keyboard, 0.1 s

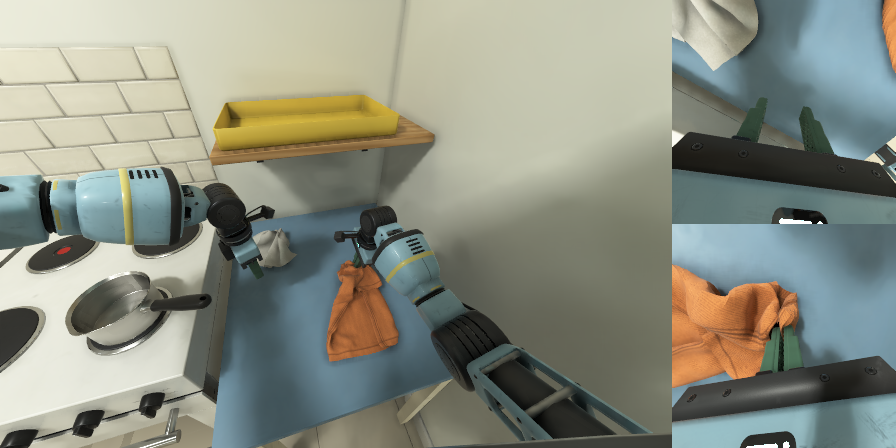R 67 558 467, -18 97 16, -27 -20 94, 3. L -211 461 374, 5 100 8, 58 4 -82, 43. Base. Head -3 40. Camera 1402, 0 64 76, 100 0 0

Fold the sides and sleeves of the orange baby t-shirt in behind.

R> r3 s1 x2
